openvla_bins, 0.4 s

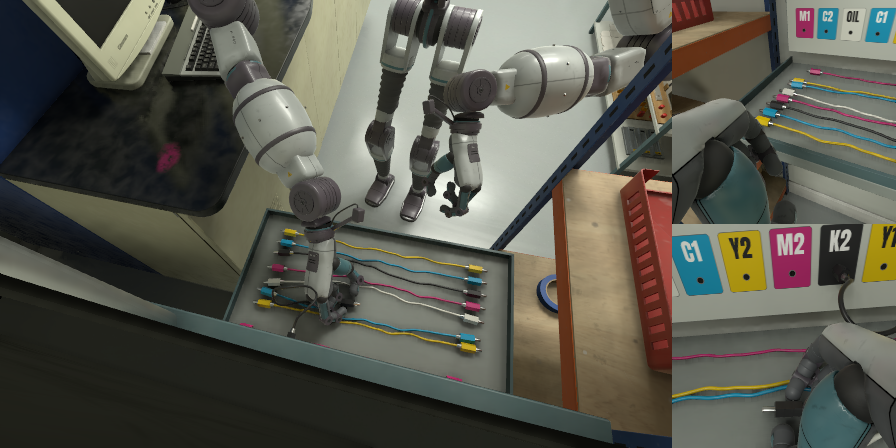R 30 178 742, 54 63 56, -53 77 -35, 16, tips 25 32 133, 26 83 135, 8 54 93. L 240 -50 793, -34 61 71, -45 -77 45, 17, tips 24 -32 133, 25 -84 135, 9 -55 93. Base. Camera 1539, -7 -46 -88

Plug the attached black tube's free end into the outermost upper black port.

123 127 129 128 128 128 9 130 137 125 130 120 125 128 128 125 128 128 128 128 128 128 37 128 128 128 128 128 128 128 128 128 128 128 128
